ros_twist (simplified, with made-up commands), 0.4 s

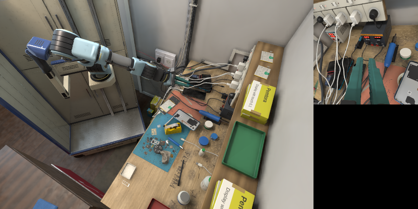R 635 -487 265, 84 -14 -53, -40 -82 -41, 10. Camera 316 -1052 970, 14 56 -82, 96 -28 -3

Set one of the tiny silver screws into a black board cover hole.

twist: {linear: {x: -0.122, y: -0.166, z: -0.087}, angular: {x: 0.13, y: 0.11, z: 0.01}}
gripper: {position: 0.010}
